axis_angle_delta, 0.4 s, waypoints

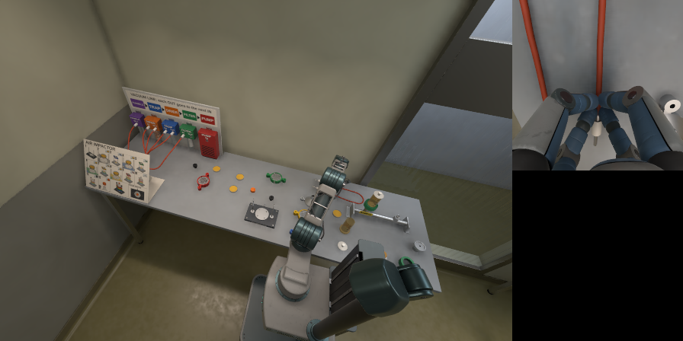R -85 -626 32, 3 -2 -100, 79 61 1, 7, tips 0 -11 157, 14 0 157, 0 15 159, -13 0 159. Base. Camera 217 354 1183, 10 -66 -75, -97 -22 6

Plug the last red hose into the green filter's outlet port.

position: -1.1 -1.9 8.7; rotation: -0.81 0.03 0.58 13.6; gripper: 0.0; thumb: 0.0 1.3 -0.7; index: -1.8 0.0 -1.0; middle: 0.0 -2.4 -1.3; ring: 2.3 0.0 -1.3
base: 0.0 0.0 0.0
